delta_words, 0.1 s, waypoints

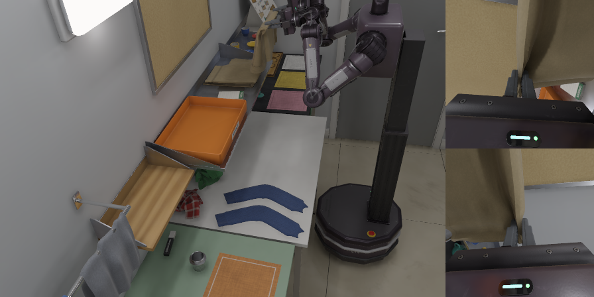R 213 652 2008, -93 21 28, -20 -98 6, 7. L 156 652 1823, -94 21 28, 20 98 -6, 7. Base. Camera 1324, -5 59 80, 100 8 0

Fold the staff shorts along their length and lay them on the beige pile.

R right 0 tipaway 0 close 1 L left 1 near 1 tipaway 0 close 1 B500500500
